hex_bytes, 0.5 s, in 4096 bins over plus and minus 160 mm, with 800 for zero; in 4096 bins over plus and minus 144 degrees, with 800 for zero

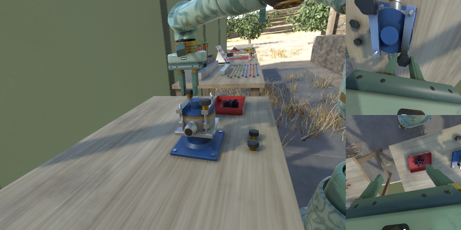R 391 -60 867, 0 100 0, -41 0 -91, 110. L 39 145 574, 0 100 0, -89 0 45, 29. Base. Camera 309, -4 36 93, 99 11 0

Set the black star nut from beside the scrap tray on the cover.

80080080080080080000080B7FB8048017FEB8FFFF800800800
